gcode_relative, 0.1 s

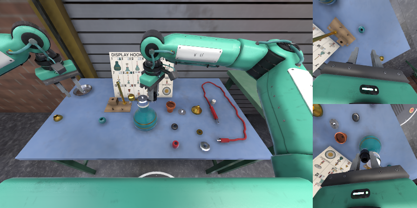R 478 13 216, 0 0 -100, -85 53 0, 29. L 480 362 237, 0 0 -100, -64 77 0, 40. Base. Head 0 48. Camera 133 1 543, 67 0 -75, 0 -100 0

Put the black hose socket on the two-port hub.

T1 G91 G1 X0.0 Y-0.8 Z0.1 A-0.1 B0.0 C-4.5 S0.0
